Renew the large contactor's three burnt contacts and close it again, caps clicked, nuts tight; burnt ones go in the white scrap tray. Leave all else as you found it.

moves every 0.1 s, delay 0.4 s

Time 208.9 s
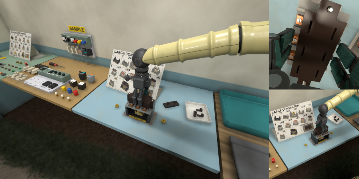C537 R509610379500600500541500591080e606514321

R524488488500473500500e529507488
R536496484499462500500e541516485
R544500481499453500500e548522481
R546505478500450500500e550527479
R545510478500450500500e548529478
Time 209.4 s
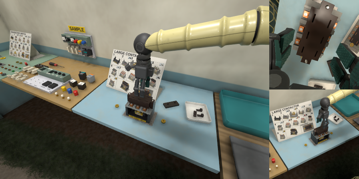C537 R512594378500600500531500595080e611509316

R537520482499458499500e537528484
R526531488499471499500e525526492
R514541494499483499500e515525500
R505546498e506523507
R501548499500499500500e501522510
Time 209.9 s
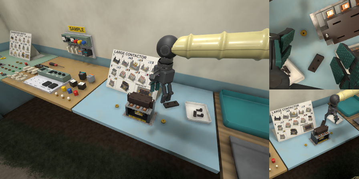C537 R534595368499600501448499585080e637522305

R499546500e500520510
R499539499e499518509
R500530499e499514507
R500519500e500509504
R499509500e500505502
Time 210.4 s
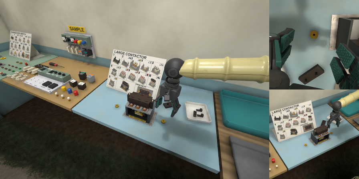C537 R542617364500600500425500567080e644535305

R499504500
hold
hold
R500501499500500499462
R500503499500499499500
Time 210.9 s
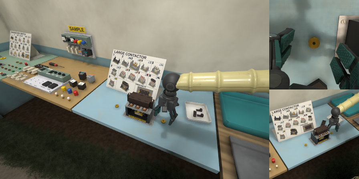C537 R542632364499600500425500567080e644542309

R500507500
R500511500
R500513500
R500512500
R500508500e500507502
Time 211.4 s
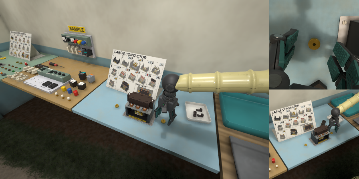C537 R542633364500600500425500566057e644542309

R500505500
hold
hold
hold
R500500500500500500475
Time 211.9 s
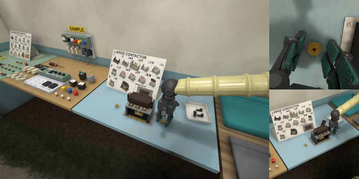C537 R542639364500600500425500566042e643545311

hold
hold
hold
hold
hold
R499498500500500500495
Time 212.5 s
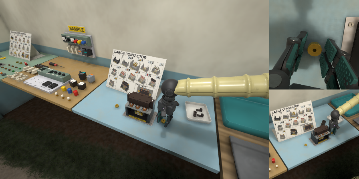C537 R542639364500600500425500566026e643546311

R499496500
R500489500
R500479500
R499468499e500486494
R499459500e501484492
R499455500e501480490
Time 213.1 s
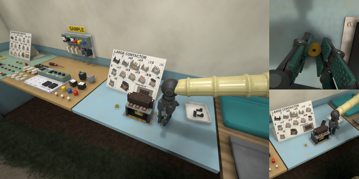C537 R542638364500600500425500566021e643545310

R500452500e500477489
R498454500500498500500e498479491
R496456501500494500500e496482494
R492463504499483499500e493488501
R485472508499469499500e489496509
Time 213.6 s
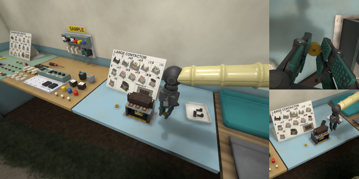C537 R542620364500600500425500566021e644536306

R479483510500459500500e486504516
R476493511500453500500e484510521
R476499511500451500500e483513522
R477500511500452500500e484514521
R480503509500461500500e487514518
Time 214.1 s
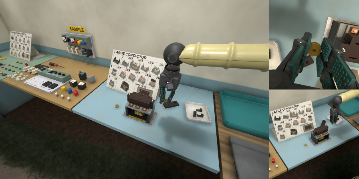C537 R538599366500600500410500544021e641529305

R487508506500474500500
R493511503500485500500
R498509501
R500506500
hold
